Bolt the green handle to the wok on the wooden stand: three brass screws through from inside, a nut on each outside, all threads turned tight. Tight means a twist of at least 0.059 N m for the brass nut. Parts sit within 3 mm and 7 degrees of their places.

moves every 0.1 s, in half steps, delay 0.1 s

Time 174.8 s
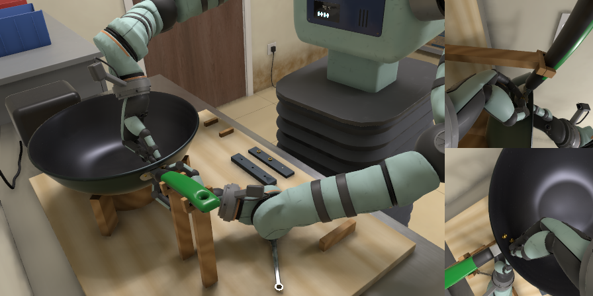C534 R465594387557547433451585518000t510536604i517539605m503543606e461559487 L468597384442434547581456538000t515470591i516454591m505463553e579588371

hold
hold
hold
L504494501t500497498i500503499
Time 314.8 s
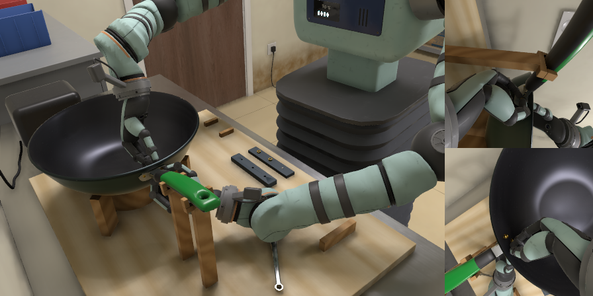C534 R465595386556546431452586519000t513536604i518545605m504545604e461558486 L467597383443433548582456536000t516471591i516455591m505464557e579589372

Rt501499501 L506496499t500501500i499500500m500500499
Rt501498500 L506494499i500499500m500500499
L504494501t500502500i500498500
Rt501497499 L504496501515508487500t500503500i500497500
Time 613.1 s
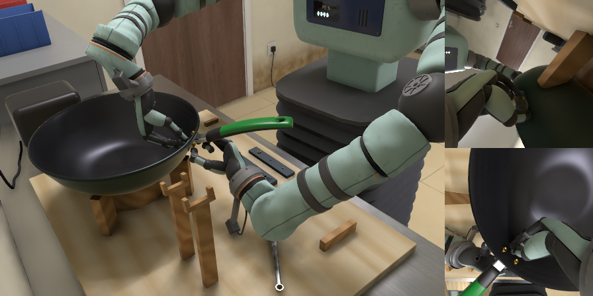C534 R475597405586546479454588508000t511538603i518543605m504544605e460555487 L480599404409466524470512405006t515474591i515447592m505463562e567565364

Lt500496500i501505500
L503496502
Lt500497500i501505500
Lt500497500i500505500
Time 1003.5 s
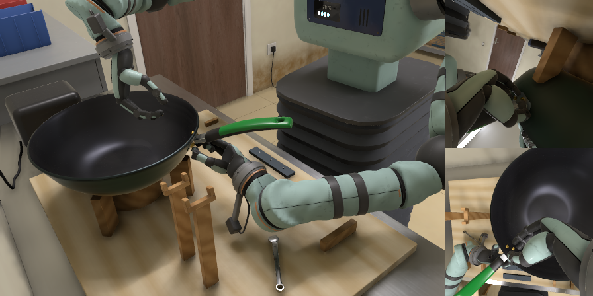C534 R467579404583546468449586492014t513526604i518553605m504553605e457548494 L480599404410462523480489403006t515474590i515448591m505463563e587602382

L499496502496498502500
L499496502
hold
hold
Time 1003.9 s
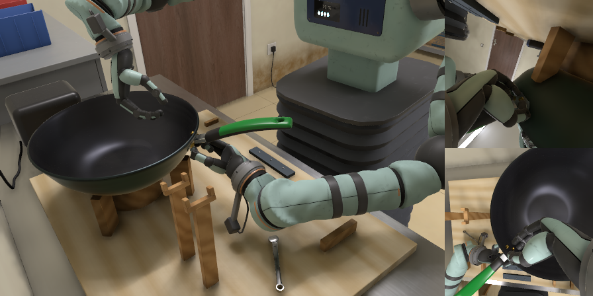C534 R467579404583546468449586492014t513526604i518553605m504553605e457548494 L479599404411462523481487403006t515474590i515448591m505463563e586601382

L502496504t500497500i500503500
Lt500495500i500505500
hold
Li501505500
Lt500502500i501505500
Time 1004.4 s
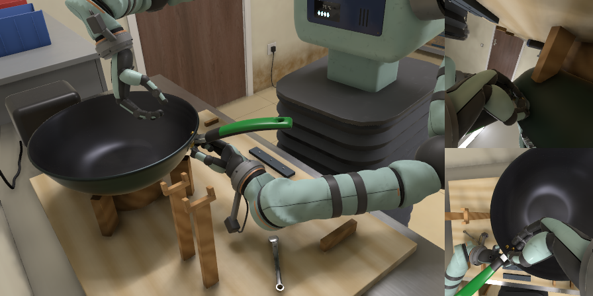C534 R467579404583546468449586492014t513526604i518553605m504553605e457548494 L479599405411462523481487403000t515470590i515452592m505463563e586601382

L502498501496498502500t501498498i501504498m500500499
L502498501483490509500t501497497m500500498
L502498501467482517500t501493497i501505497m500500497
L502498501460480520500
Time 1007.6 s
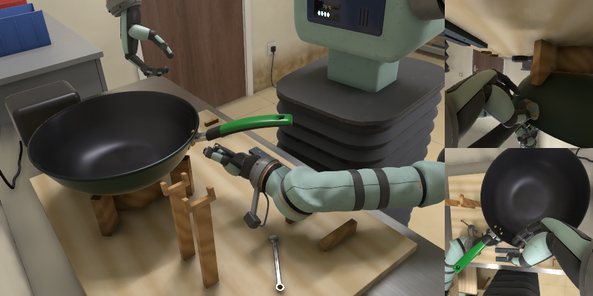C534 R470565427582546467449585492019t513524604i518555605m504555605e454540514 L485603405413455520504452412008t515475591i515446592m505463562e597605383

R512468603 L569500528474490505500
R515470599 L586488536475494506500
R515470592 L591476542477498507500
R512478570 L586466543474500511500
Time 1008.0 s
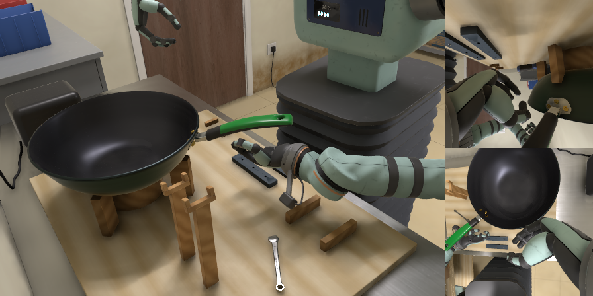C534 R472559449582546467449585492019t513524604i518555605m504555605e457535536 L501602411414455523513436424008t515475591i515446592m505463562e613606383

R506484545 L576456538471504511500
R501492521 L560454531470508513500e544472478
L543454523469510514500e524474478
L527458518467512513500e506472472
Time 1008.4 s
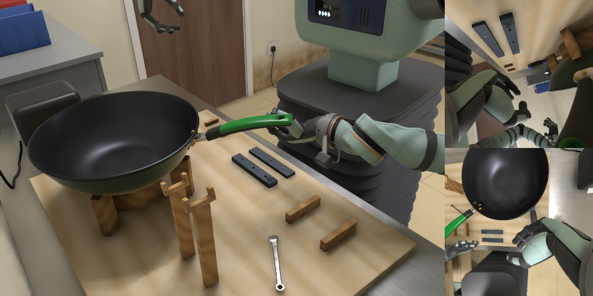C534 R473557457583546468449586492019t513524604i518555605m504555605e462530546 L516593419418455536517422440008t515475591i515446592m505463562e628601379

L516462515467514513500
L509466514469516511500
L502470514469516511500
L494472511467514510500
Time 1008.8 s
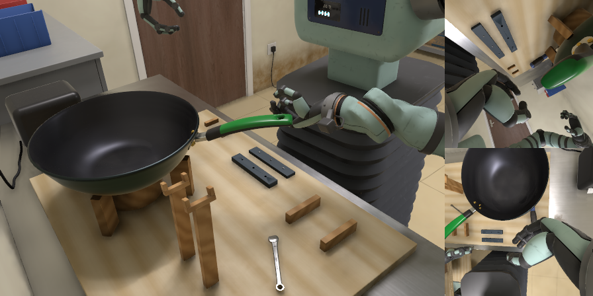C534 R473557457583546468449586492019t513524604i518555605m504555605e462530546 L519586423427459555519411459008t515475591i515446592m505463562e627594372

L490474510468514508500
L487476510468516508500
L486478509468516508500
L483480509470516507500
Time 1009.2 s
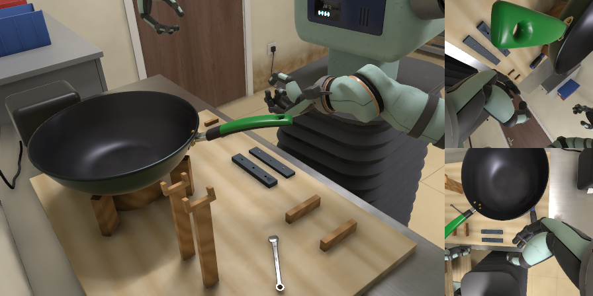C534 R473557457583546468449586492019t513524604i518555605m504555605e462530546 L517581426437470572522405480008t515475591i515446592m505463562e618588365

L483480509470516507500
L483480512468516506500
L483482512471516505500
L490490507482510504500
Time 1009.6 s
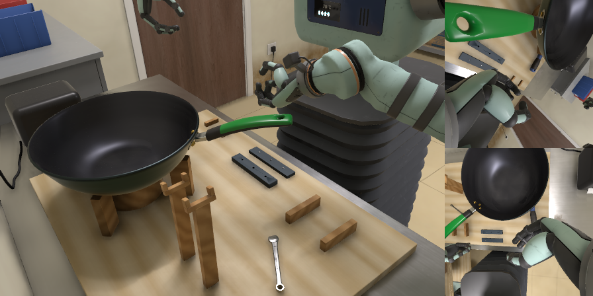C534 R473557457583546468449586492019t513524604i518555605m504555605e462530546 L512578429449488585526404502008t515475591i515446592m505463562e604579359

hold
R504496501
L504496501500500500500
hold
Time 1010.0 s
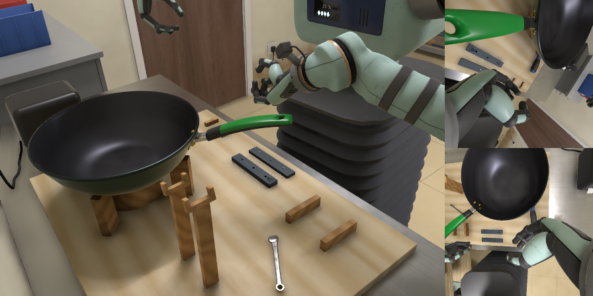C534 R473557457583546468449586492019t513524604i518555605m504555605e462530546 L512578429451490586527404505008t515475591i515446592m505463562e602578358

L502496501497502500500e496504502
L494492505486508502500
L486488509475512503500
L481488511469516504500
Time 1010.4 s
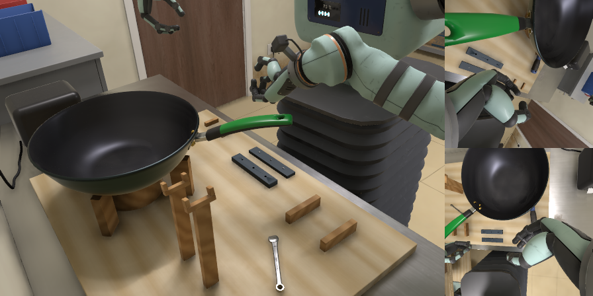C534 R473557457583546468449586492019t513524604i518555605m504555605e462530546 L511577430454496589528405510008t515475591i515446592m505463562e600577358

L483488509468518503500
L484488508468516503500
L485490506468516503500
L486492505466516502500
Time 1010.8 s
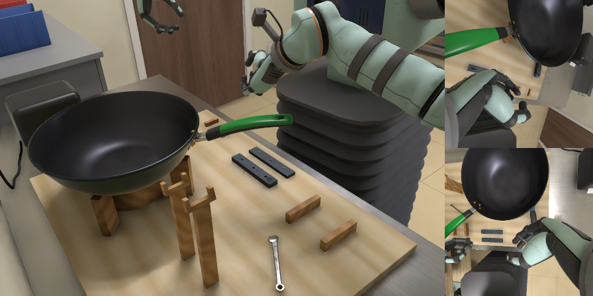C534 R473557457583546468449586492019t513524604i518555605m504555605e462530546 L506576432466518592533410529008t515475591i515446592m505463562e588568356

L488492503466516502500
L487492500467514500500
L488492496467514500500
L490494493466512499500
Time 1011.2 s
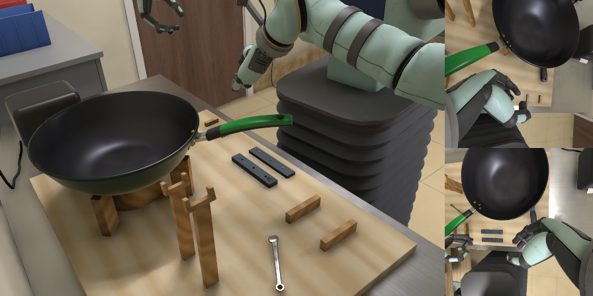C534 R473557457583546468449586492019t513524604i518555605m504555605e462530546 L503576432476541588538420547008t515475591i515446592m505463562e578557356

L492496491466512499500
L494496485467512497500e469460511
L495496481465510496500e471460511
L497496475465508496500
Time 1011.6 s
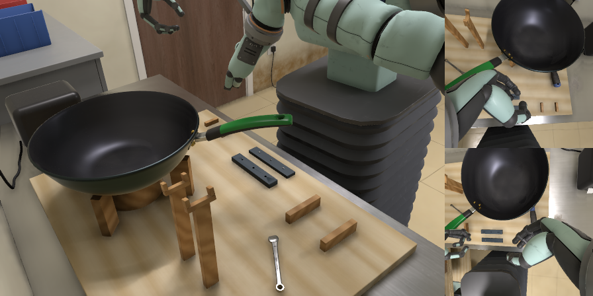C534 R473557457583546468449586492019t513524604i518555605m504555605e462530546 L501576428486566574542436564008t515475591i515446592m505463562e569544359

L499496472464508495500
L503496467464506495500
L505496461465506493500
L510496457464504490500
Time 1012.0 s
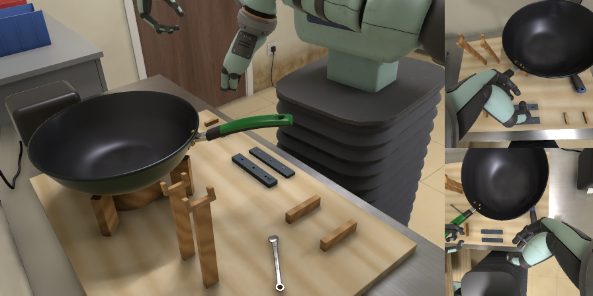C534 R473557458583546468449586492019t513524604i518555605m504555605e462530546 L501576421492582557543451576008t515475591i515446592m505463562e566536360

L512496454464502490500
L515494451464502490500
L517494448464502490500e501468506
L521492446464500490500e505468504
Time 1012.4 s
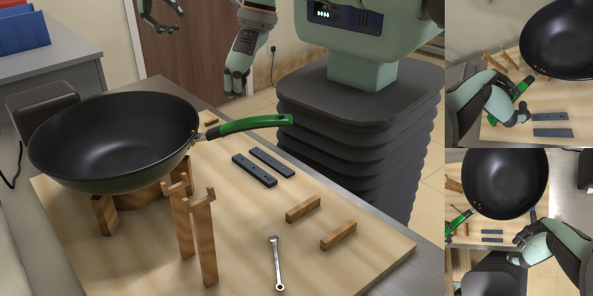C534 R473557457583546468449586492019t513524604i518555605m504555605e462530546 L503576410500594533542470586008t515475591i515446592m505463562e565527362

L524490445467498490500e505466504
L520490455472498491500e505474504
L516492467479500494500
L511494483490500497500
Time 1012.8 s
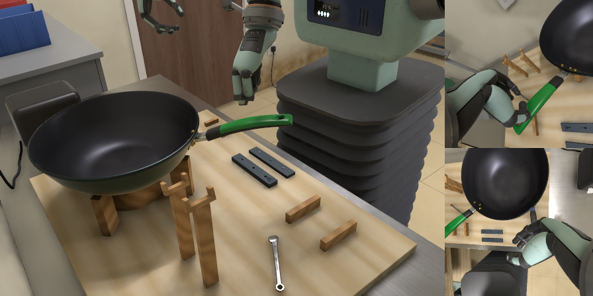C534 R473557457583546468449586492019t513524604i518555605m504555605e462530546 L507575398506599511540488591008t515475591i515446592m505463562e567520363

hold
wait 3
L503498500
L504500498
hold
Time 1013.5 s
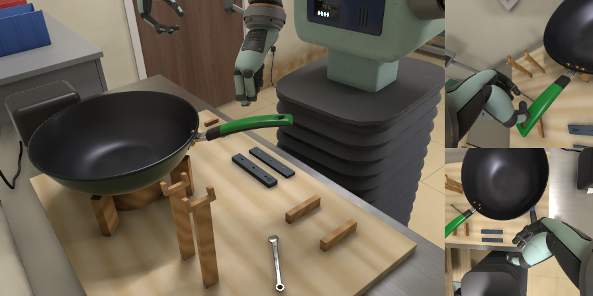C534 R473557457583546468449586492019t513524604i518555605m504555605e462530546 L508575397507599508540490591008t515475591i515446592m505463562e567519363

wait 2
Lt500501501i499499502
Lt500506507i499492509m499499510
Lt500519513i500478513m498488529
Lt500528512i501470510m497469540
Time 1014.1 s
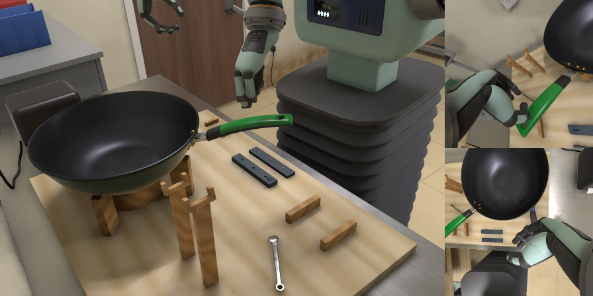C534 R473557457583546468449586492019t513524604i518555605m504555605e462530546 L508575397507599508540490591019t515481598i514437601m505463574e567519363

Lt500528506i504474503m499451532
Lt498518501m500461515
Lt498510499m501476502
Lm500489499
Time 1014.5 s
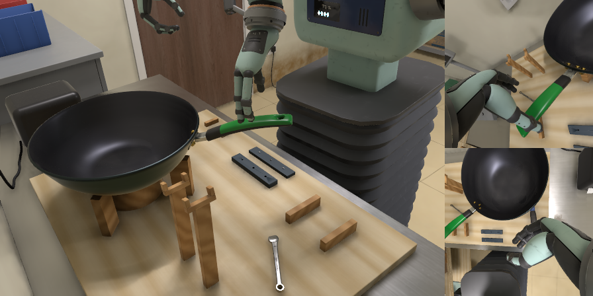C534 R473557457583546468449586492019t513524604i518555605m504555605e462530546 L508575397507599508540490591080t514508604i517412604m503419606e567519363

hold
hold
hold
Lm500499500
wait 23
L505512504t500492501i500507501m500504500
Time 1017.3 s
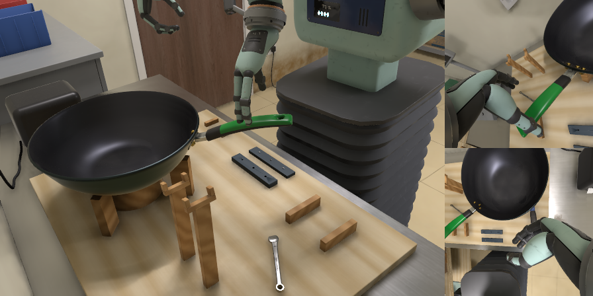C534 R473557457583546468449586492019t513524604i518555605m504555605e462530546 L508575397507599508540490591081t513511603i518411604m503410605e567519363

L505530506500498500500t500486501i500513501m500509500
L504540508t500484501i500515501m500512500
L503544510498498499500t500487500i500513500m500512500
L502544507t500494500i500505500m500512500
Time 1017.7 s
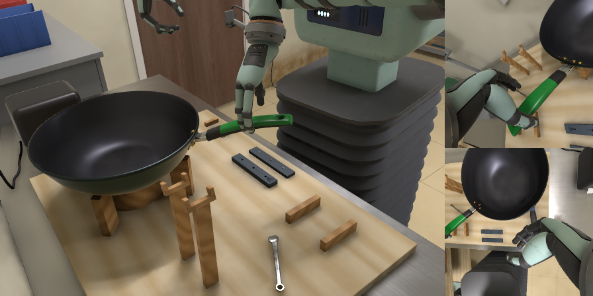C534 R473557457583546468449586492019t513524604i518555605m504555605e462530546 L508584399507599508538490592058t513495604i518427605m503422605e564523363

L504536505499498502500t500495500i500505500m500505500
L505528504m500505500
L505518504t500494500i500503500m500501500e498522496
L504508501t501482498i500510499m500505499
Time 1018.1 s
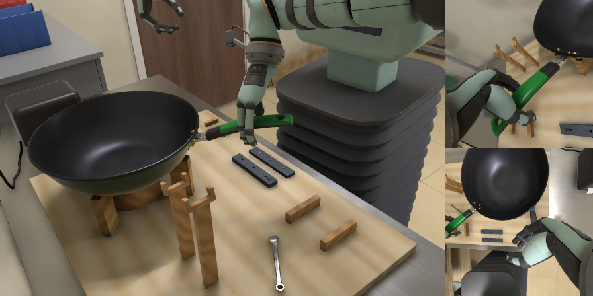C534 R473557457583546468449586492019t513524604i518555605m504555605e462530546 L508591399507599507538491592048t513491604i517431605m503429605e563527364

Lt500498500i500502500m500501500
Lt500504500i500498500m500502500
hold
hold
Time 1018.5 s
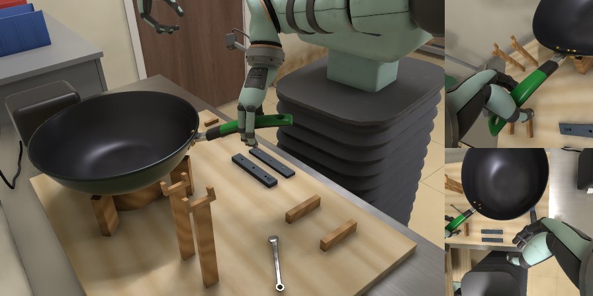C534 R473557457583546468449586492019t513524604i518555605m504555605e462530546 L508591399507599507538491592042t513486604i518433605m503431605e562528363

Lt500496500i500504500m500503500
Lt500490500i500510500m500508500
Lt500488500i500512500m500512500
Lt500490500i500508500m500512500
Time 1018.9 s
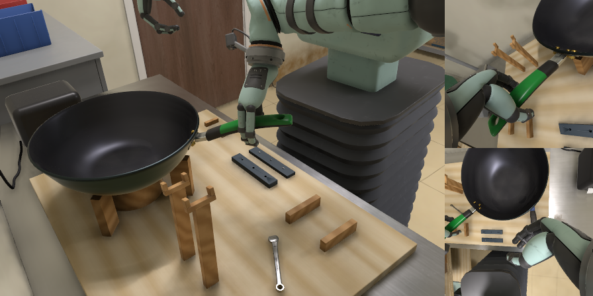C534 R473557457583546468449586492019t513524604i518555605m504555605e462530546 L508591399507599507538491592033t513483604i518438605m503436605e562528363

Lt500492499i500505499m500502500
Lt500501500i500502500m500501500
Lt500499500i500502500m500501500
Lt501488496i500509498m500507498
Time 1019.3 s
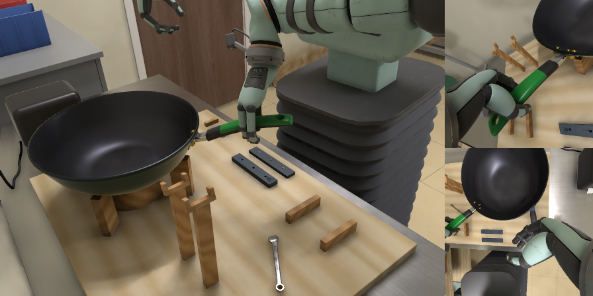C534 R473557457583546468449586492019t513524604i518555605m504555605e462530546 L508591399507599507538491592020t513476604i517445605m503443605e562528363

Lt503474490i499517494m500510497
Lt503471486i499519492m500511496
Lt502483493i500512495m500506498
Lt500494498i501507498m500501500
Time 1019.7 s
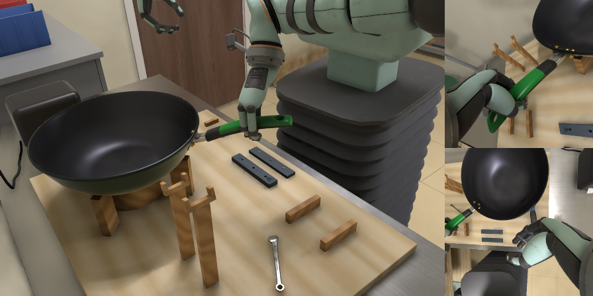C534 R473557457583546468449586492019t513524604i518555605m504555605e462530546 L508592399507600507538491592000t513464600i516451603m503454602e562529363

Lt500499501i501505499m500497502
Lt500501501i500503500m500496502
Lt499502501i500502500m500496502
Lt500503501i500501500m500496501
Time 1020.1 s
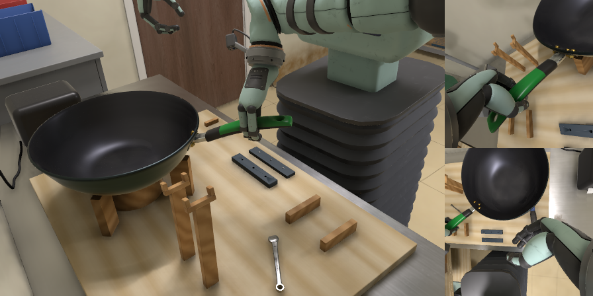C534 R473557457583546468449586492019t513524604i518555605m504555605e462530546 L508592399507600507538491592007t513469603i517449604m503451604e562528363

L503496500t500503501i500501500m500497501
L500496493500504500500t500503501i500499500
L498496483500508500500t500501500i500501500
L495496476500512500500
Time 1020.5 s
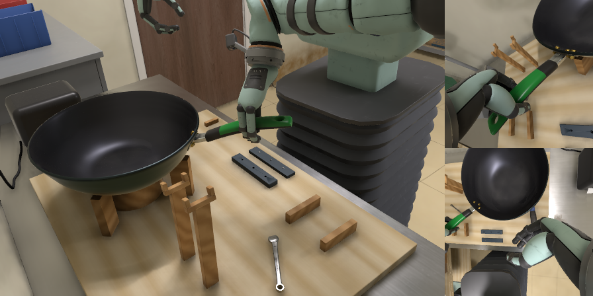C534 R473557458583546468449586492019t513524604i518555605m504555605e462530546 L508591398507599507540491591013t513473604i517448604m503448605e564529362

L495496471500514500500i500500501
L494496465500514500500
L492496461500516500500t500500501
L486496456502520501500
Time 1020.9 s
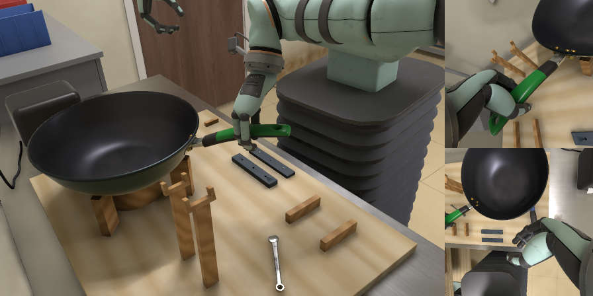C534 R473557457583546468449586492019t513524604i518555605m504555605e462530546 L506591392508599507549490587013t513474604i517448605m503448605e568533359

L482496451502524501500
L479498449500524500500
L475498448499524502500t500499499
L472498451499526502500
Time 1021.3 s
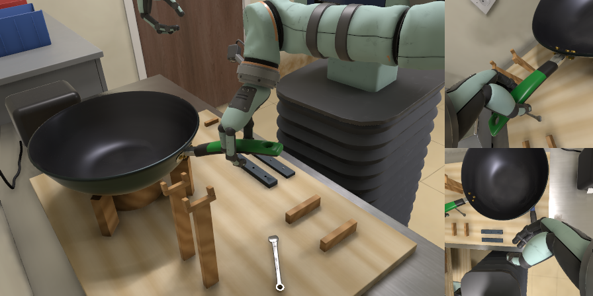C534 R473557457583546468449586492019t513524604i518555605m504555605e462530546 L501591381510599506563490577015t513475605i517448606m503448605e575539356

L472498454500526500500
L476496462500520500500
L482496474499514502500
L493496487499508502500e499516502
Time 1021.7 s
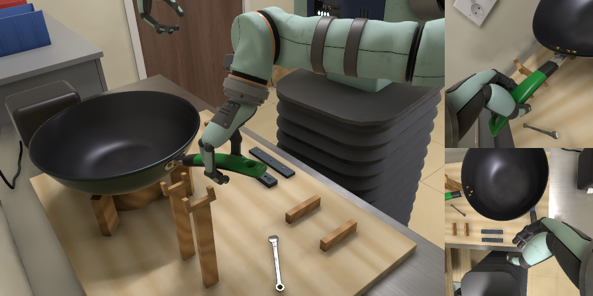C534 R473557457583546468449586492019t513524604i518555605m504555605e462530546 L495591371511599504575489565015t513475604i517448606m503448605e577543354

hold
hold
hold
hold
hold
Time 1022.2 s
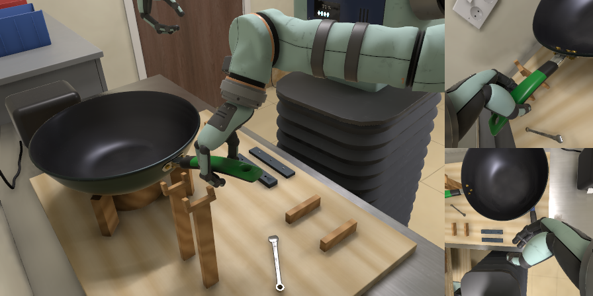C534 R473557457583546468449586492019t513524604i518555605m504555605e462530546 L494591370510599503577490563015t513475604i517447606m503447605e577545354

hold
Lt500501500i500499500m500499500
Lt500502500i500498500m500498500
Lt500503500i500497500m500497500
Lt500503500i500496500m500497500
Lt500509500i500490500m500491500
Lt500514501i500486500m500486501
Lt500515501i500485500m500484501
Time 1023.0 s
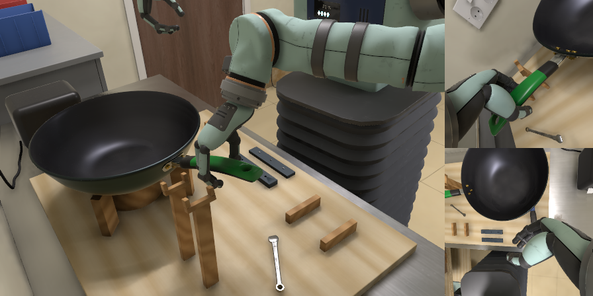C534 R473557457583546468449586492019t513524604i518555605m504555605e462530546 L494591370510599503577490563028t513481604i518440606m503441605e577545354

Lt500510500
hold
hold
Lt500501500
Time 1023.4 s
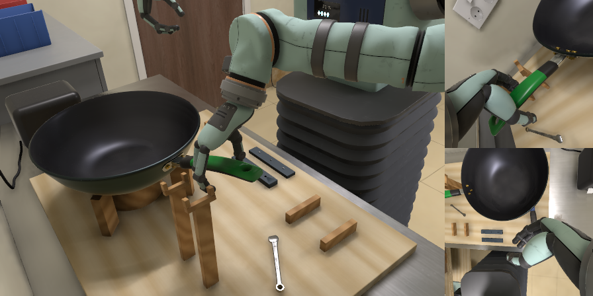C534 R473557457583546468449586492019t513524604i518555605m504555605e462530546 L494591370510599503577490563053t513493604i518428606m503428606e577545354

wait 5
L503496500
L500486500
L500474500
L500462500
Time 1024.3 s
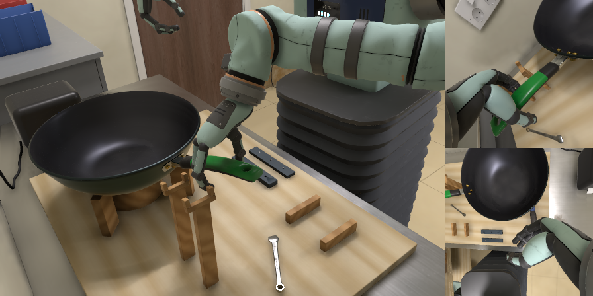C534 R473557457583546468449586492019t513524604i518555605m504555605e462530546 L494588370510599503577490563054t512494605i518428606m503428606e577544355

L498452499
L498448499
L498450499
L498460499
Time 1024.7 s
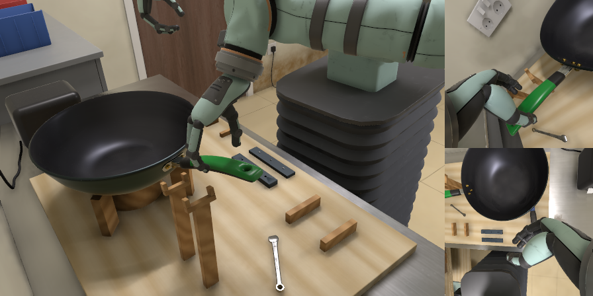C534 R473557457583546468449586492019t513524604i518555605m504555605e462530546 L493578370510599503577490563054t512494605i518428606m503428606e576537355

L500470500
L503484500
L503494500
hold
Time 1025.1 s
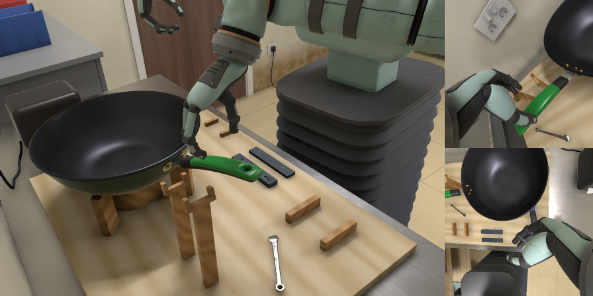C534 R473557457583546468449586492019t513524604i518555605m504555605e462530546 L493575370510599503577490563054t512494605i518428606m503428606e576535355

hold
hold
hold
hold
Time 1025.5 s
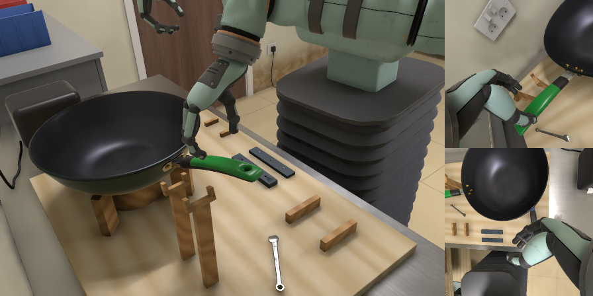C534 R473557457583546468449586492019t513524604i518555605m504555605e462530546 L492575369510599503577490563054t512494605i518428606m503428606e576535355

hold
hold
hold
hold
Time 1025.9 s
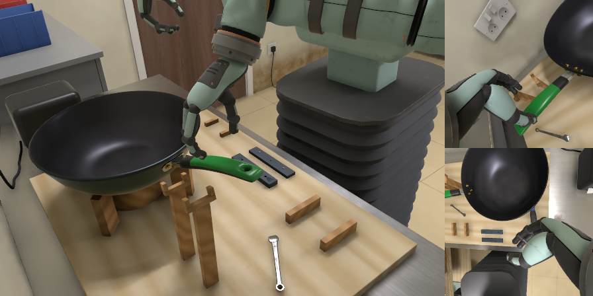C534 R473557457583546468449586492019t513524604i518555605m504555605e462530546 L492575370510599503577490563054t512494605i518428606m503428606e576535355

done
